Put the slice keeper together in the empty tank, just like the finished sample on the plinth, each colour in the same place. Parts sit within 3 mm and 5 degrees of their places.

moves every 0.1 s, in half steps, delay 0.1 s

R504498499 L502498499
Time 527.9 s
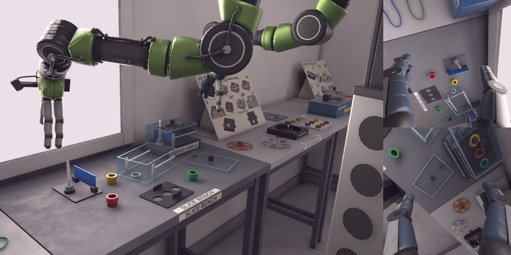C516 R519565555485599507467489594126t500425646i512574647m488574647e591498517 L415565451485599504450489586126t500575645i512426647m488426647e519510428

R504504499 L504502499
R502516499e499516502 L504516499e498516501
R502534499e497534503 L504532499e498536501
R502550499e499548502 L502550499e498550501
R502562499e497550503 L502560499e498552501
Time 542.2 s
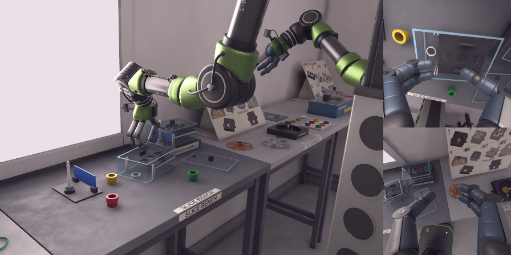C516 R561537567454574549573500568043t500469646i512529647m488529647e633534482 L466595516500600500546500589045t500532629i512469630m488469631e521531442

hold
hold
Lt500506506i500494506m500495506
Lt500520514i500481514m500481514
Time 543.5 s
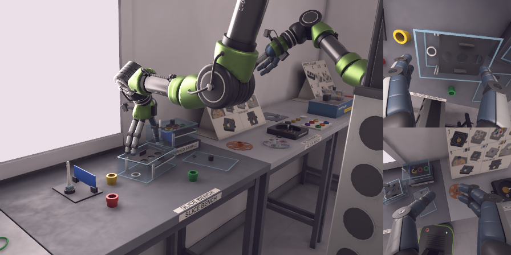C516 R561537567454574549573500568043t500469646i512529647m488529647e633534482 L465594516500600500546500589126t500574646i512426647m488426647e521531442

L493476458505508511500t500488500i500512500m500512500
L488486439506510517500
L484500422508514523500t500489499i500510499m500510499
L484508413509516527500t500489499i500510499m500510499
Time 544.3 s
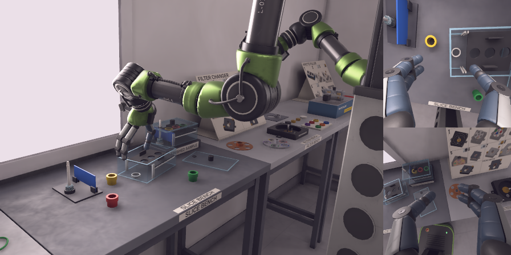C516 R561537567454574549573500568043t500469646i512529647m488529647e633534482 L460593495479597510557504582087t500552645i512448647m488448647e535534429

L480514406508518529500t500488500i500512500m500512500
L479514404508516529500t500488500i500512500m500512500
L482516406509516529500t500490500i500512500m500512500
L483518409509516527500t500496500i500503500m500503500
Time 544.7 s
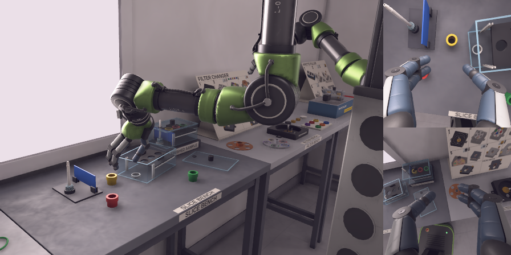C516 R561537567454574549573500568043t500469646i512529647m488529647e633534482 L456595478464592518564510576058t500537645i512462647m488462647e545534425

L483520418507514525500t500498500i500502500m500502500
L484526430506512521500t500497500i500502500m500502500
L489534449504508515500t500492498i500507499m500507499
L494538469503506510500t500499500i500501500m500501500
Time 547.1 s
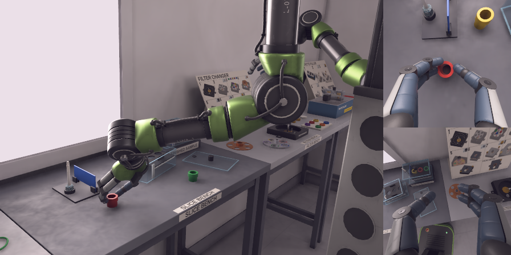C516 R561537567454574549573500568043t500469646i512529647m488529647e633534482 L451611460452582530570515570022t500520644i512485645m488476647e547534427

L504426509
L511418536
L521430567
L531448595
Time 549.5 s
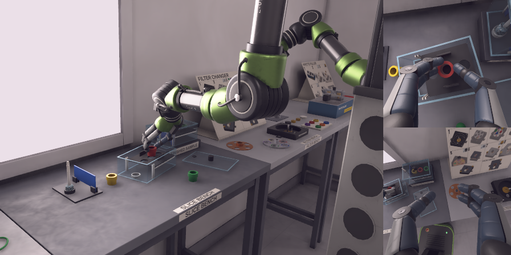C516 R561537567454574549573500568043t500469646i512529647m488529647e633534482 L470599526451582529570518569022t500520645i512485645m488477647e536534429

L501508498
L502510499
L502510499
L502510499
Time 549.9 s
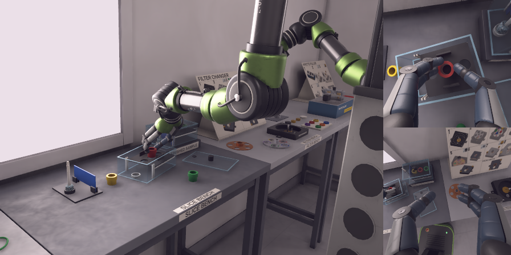C516 R561537567454574549573500568043t500469646i512529647m488529647e633534482 L470600525451582529570518569022t500520645i512485645m488477647e536534429

L501510498
L501510498
L501512498
L500512500
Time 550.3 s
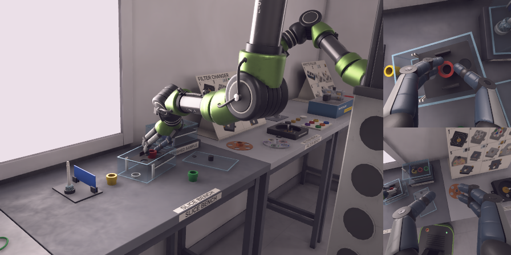C516 R561537567454574549573500568043t500469646i512529647m488529647e633534482 L471603525451582529570518569022t500520645i512485645m488477647e536534430

L500510500
hold
L501502498
hold
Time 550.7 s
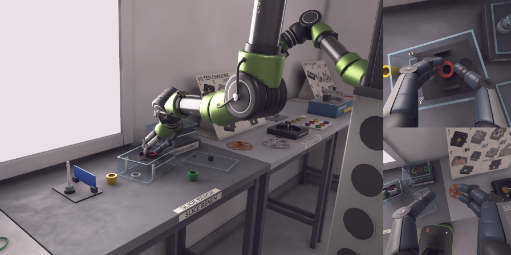C516 R561537567454574549573500568043t500469646i512529647m488529647e633534482 L470604526451582529570518569022t500520645i512485645m488477647e536534430

hold
Lt500496499i500501500m500506498
L501500498t500501500i500499500m500501500
Lt500502500i500498500m500499500
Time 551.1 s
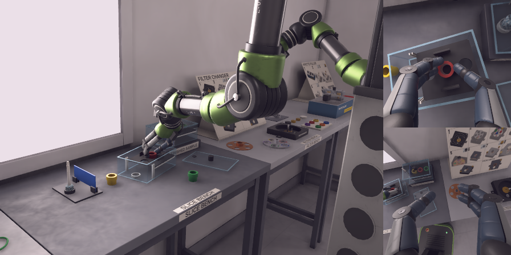C516 R561537567454574549573500568043t500469646i512529647m488529647e633534482 L470604526451582529570517569022t500520645i512486644m488477647e536534430

Lt500503500i500496500m500498500
Lt500504500i500495500m500496500
L501496498t500504500
L502474499t500504500
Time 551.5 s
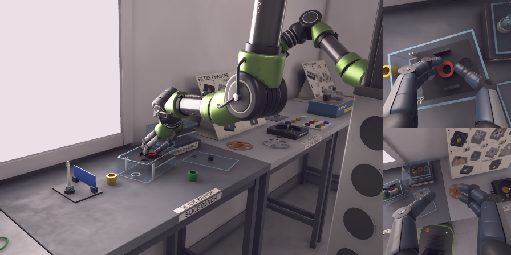C516 R561537567454574549573500568043t500469646i512529647m488529647e633534482 L470604525451582529570517569027t500522645i512483644m488474647e536534430

L497450497498500501500t500498501i500500502m500506500
L480440487497498497500m500512500
L459448471492496492500
L432464454488494485500t500495500i500503500m500506499
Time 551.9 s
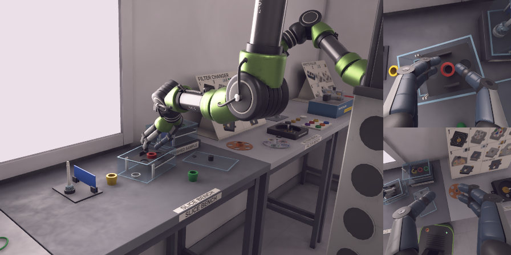C516 R561537567454574549573500568043t500469646i512529647m488529647e633534482 L470598525451582529570518569027t500523645i512480646m488476647e536534429

L412478440484492479500t500497499i500502500
L399488431481492476500t500494498i500505499m500503498
L397490428479490476500t500499500i500501500m500502500
L396492426479490474500t500496499i500502499m500504499
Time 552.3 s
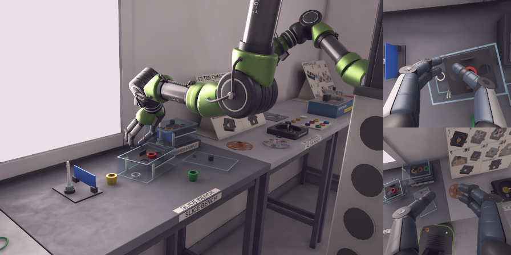C516 R561537567454574549573500568043t500469646i512529647m488529647e633534482 L454594514461590518569515570016t500517644i512484646m488484646e527533436

L398490425479490474500t500494498i500504499m500506499
L396490426479490476500t500499500i500501500m500499500
L397490428479490476500t500503501i500498501m500497501
L399492429481492476500i500497501
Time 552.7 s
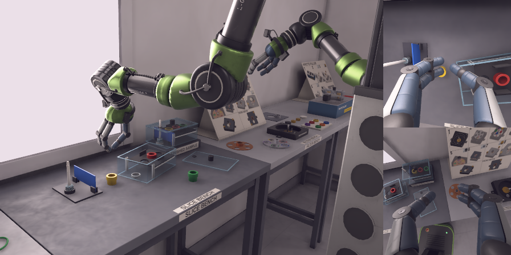C516 R561537567454574549573500568043t500469646i512529647m488529647e633534482 L436593501475597505567514573010t500514644i512486645m488487645e510529442

L406498433482492478500t500503501
L433516449488494485500
L461534469492496492500
L486530487
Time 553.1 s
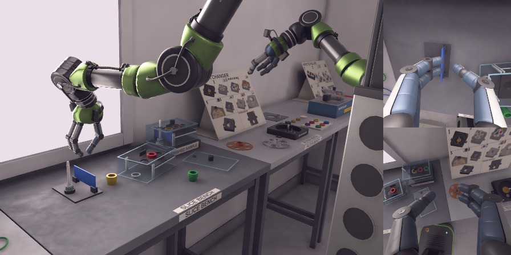C516 R560537567454574549573500568043t500469646i512529647m488529647e633534482 L422593491486599496566512574017t500518645i512484646m488484646e496522445

L497516495
hold
L504498499500500500500
L502498499
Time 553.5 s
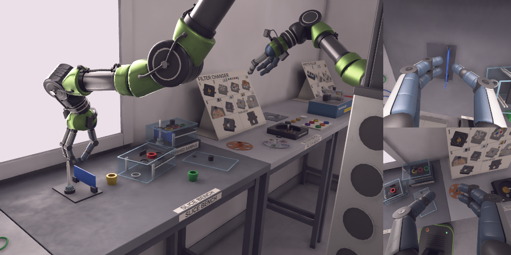C516 R560537567454574550573500568043t500469646i512529647m488529647e633534482 L420597489488599494566513574017t500518645i512484646m488484646e493520446

L502498499
L502500499
L501512498500498500500
L503524495500496500500
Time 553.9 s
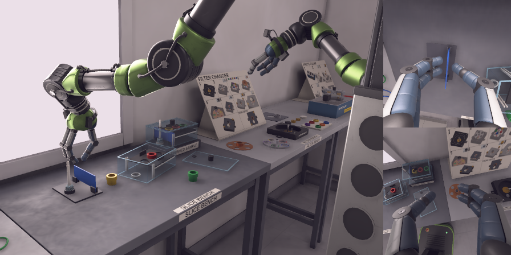C516 R560537567454574549573500568043t500469646i512529647m488529647e633534482 L420598489488599494566512575017t500518645i512484646m488484646e493520446

L502534493
L503534495t500497500i500503500m500504500
L501526498t500496500i500504500
Lm500505500
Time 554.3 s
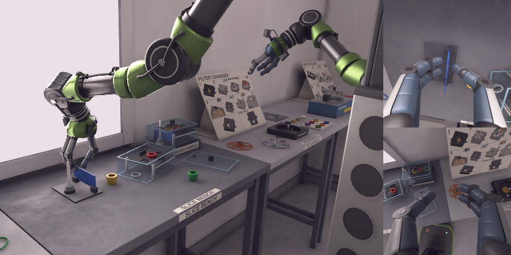C516 R560537567454574550573500568043t500469646i512529647m488529647e633534482 L420603488488599494564512576015t500517645i512485646m488485646e491520447

L502504499t500496500i500504500m500505500
Lt500496500i500504500m500505500
Lt500496500i500504500m500505500
Lt500496500i500504500m500505500
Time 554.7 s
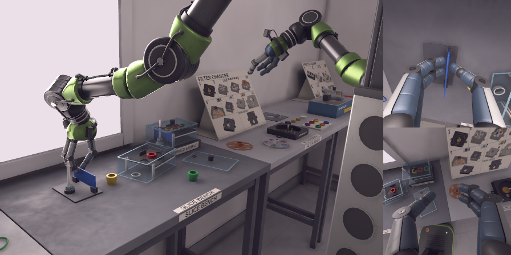C516 R560537567454574550573500568043t500469646i512529647m488529647e633534482 L420605488488599494564512576005t500512645i512489646m488491647e491519447

Lt500496500i500504500m500505500
Lt500501500i500504500m500501500
Lt500499500i500501500m500502499
Lt500494497i500503498m500505497
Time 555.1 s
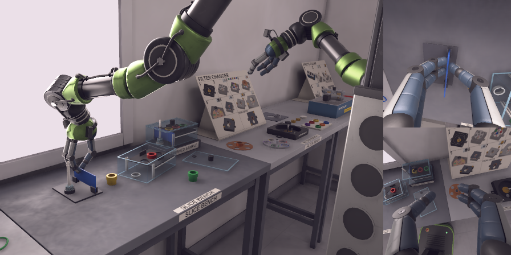C516 R560537567454574550573500568043t500469646i512529647m488529647e633534482 L420605488488599494564512576001t500511646i512493647m488493647e491519447

Lt500489495i500506497m500508496
Lt500487494i500508496m500510496
L504498501m500510496
hold
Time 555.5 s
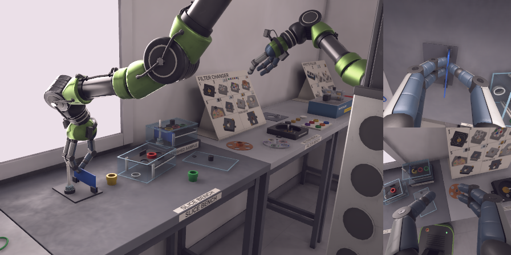C516 R560537567454574549573500568043t500469646i512529647m488529647e633534482 L420605488488599494564512575000t500508645i512493646m488493646e491519447

hold
hold
L502476499
L502454499
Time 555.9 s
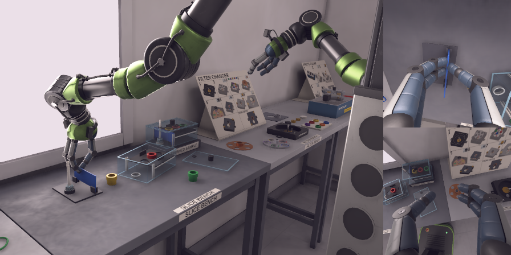C516 R560537567454574550573500568043t500469646i512529647m488529647e633534482 L420605489488599494564512575000t500508645i512493646m488493646e491519447

L504438499
L509436504500498500500
L532442519500494500500
L560450538500490500500
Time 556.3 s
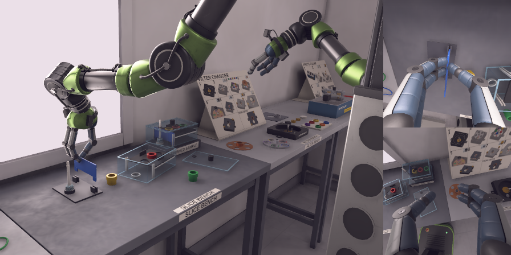C516 R560537567454574550573500568043t500469646i512529647m488529647e633534482 L421595489488599494564512576000t500508645i512493646m488494646e494521446

L587456556500486500500
L602460568500482500500
L610460573500480500500
L610462573500480500500
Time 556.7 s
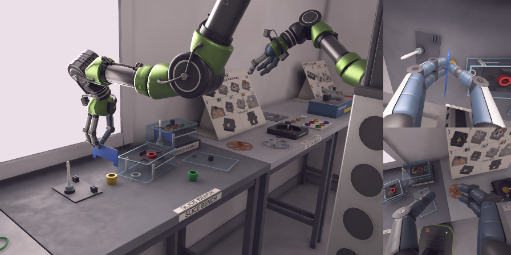C516 R560537567454574550573500568043t500469646i512529647m488529647e633534482 L435587499488599493557513581000t500508645i512493646m488494646e505526445

L605466570502482499500
L595476564501484498500
L567506545501488498500
L539534523
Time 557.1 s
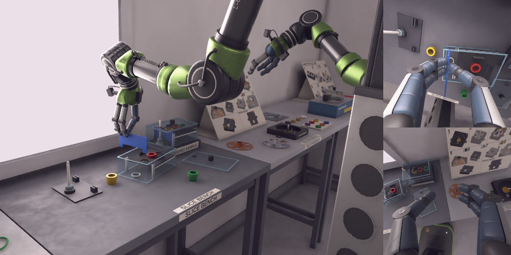C516 R561537567454574550573500568043t500469646i512529647m488529647e633534482 L453582511489599492548512587000t500508645i512493646m488494646e516530445

L517536508
hold
hold
L501500498
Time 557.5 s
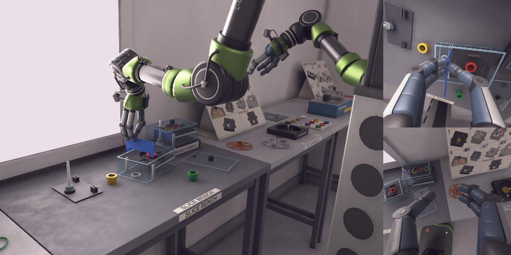C516 R560537567454574549573500568043t500469646i512529647m488529647e633534482 L456587513490599492546512588000t500508645i512493646m488494646e518530445

hold
hold
hold
L499498498
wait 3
L500500500
L499504498501500496500
